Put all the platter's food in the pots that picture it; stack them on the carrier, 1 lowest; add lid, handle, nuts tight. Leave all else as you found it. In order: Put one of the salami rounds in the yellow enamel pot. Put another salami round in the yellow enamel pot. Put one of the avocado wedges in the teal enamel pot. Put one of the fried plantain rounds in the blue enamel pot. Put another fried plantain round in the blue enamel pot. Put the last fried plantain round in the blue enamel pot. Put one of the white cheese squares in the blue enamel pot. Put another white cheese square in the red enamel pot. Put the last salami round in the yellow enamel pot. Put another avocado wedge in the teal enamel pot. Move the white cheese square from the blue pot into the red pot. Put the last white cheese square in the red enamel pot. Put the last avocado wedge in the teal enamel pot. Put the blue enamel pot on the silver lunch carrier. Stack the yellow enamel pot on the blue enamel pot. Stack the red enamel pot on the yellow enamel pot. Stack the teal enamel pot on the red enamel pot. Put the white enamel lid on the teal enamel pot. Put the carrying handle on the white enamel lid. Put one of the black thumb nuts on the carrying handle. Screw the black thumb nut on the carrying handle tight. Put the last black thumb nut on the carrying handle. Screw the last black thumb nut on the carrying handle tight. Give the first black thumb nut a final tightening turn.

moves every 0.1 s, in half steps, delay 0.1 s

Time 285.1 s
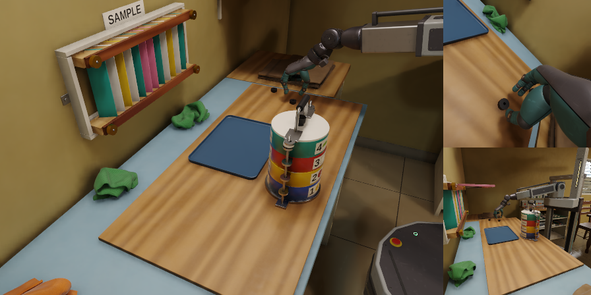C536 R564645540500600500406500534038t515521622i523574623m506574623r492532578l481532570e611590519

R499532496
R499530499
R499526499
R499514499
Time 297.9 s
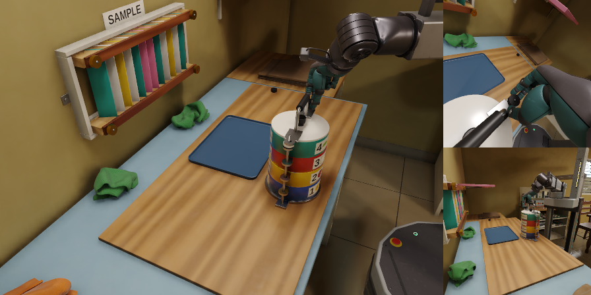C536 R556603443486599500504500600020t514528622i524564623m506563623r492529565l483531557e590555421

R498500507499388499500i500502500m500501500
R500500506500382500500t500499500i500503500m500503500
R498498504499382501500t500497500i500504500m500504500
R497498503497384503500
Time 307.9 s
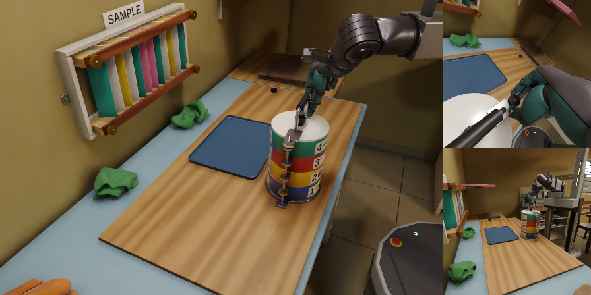C536 R556603443485599500505500600018t513530621i524563623m506563622r492529566l483531557e590556421

R498500504500502497500t505508498i499495499r500500497
Rt504507498i499496499m500499500l501500501
Rt504506498m501500500r500501499l501500502
Rt502503499i500498500m501500500l500500501
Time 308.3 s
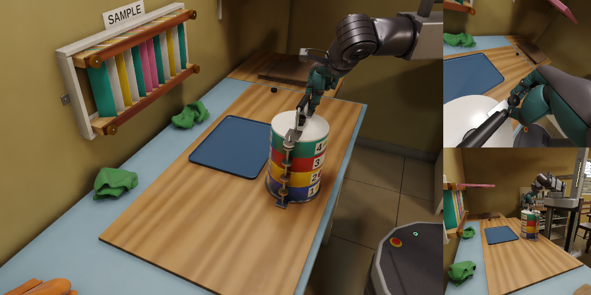C536 R556603444486599501506500600019t514529622i524563623m506563622r492529565l483531556e589556420

R497500503500498500500t500501500i501500500m500500499r500499500l499500500
R497498503500472500500t499500500i500501500m499500500r500499500
R497498505500428500500t500499500m499501500
R498500507500396500500i499502500m500501500l501500500
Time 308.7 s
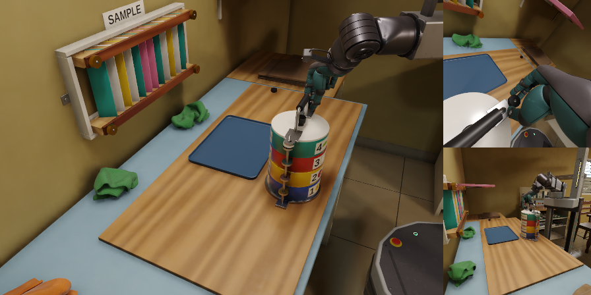C536 R556603444487599498490500600021t513527622i524563623m506564622r492528565l482531556e591555421

R500500506500384500500i500502500m500501500
R498500504499382501500t500498499i500504500m500503500
R497500503499382501500
R496500504499382501500t500499500i500505500m500503500r500501505l500499504
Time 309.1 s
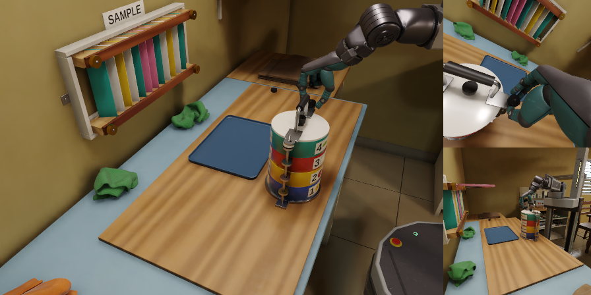C536 R556603444493599489419501558025t514526621i524566623m506566622r492528565l483531556e607556435

R496498504496384501500t501500501i500503500m501502501r500501506l500499507
R494500503496384501500t501503501i500496500m501498501r499503511l499501514
R494500500497382503500t501505501m501497501l499502511
R496500501497406503500t500506500m500496500
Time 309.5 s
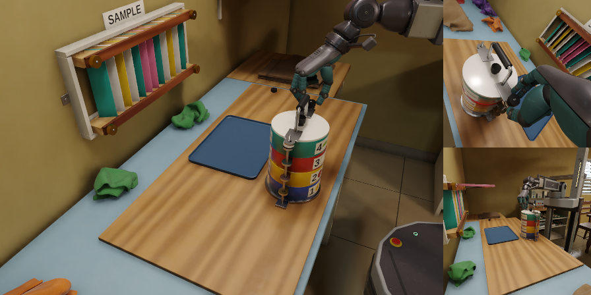C536 R555603444505599488406501465023t515527622i524566623m507566623r491531577l482531568e602556460

R496498501497452500500t501506498i499496499m500497499l500501502
R499500501499512499500t501511496i499493498m499495498r500499496l501500498
R501502501499570499500t501512496i499491498m499495498l502499496
R504500502499604499500t501513496r501499496
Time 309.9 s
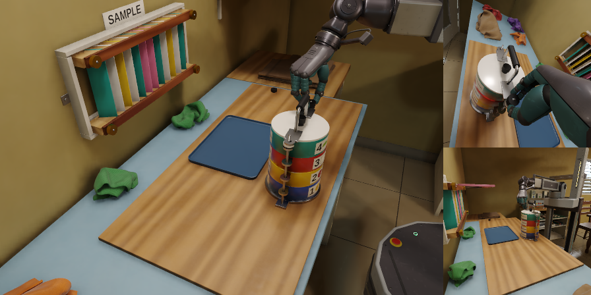C536 R555603444505599487405501468017t514530621i524564623m506562622r491531576l483532567e602556460

R503500500500614500500t503513496i499492498m500496498r500499496l501499496
R501500499501614501500t503512496r500499496l501499496
R501500499501616501500t504510497m500496499r500499496l501499496
R500500500503618500500i498493499r500499496l501500496
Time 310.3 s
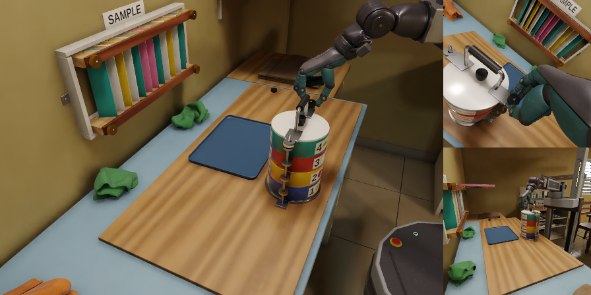C536 R556603444494599487414501550017t513531621i525563623m506562622r492529572l483530562e610556441

R499498499503620500500m500497499r500499496
R497498500503620500500t504509497r500499496l500500498
R497500500503620500500t503508498i499495499m500499499r500499496l500500498
R497498500501598499500t502505499i500498500r500500498l500500499
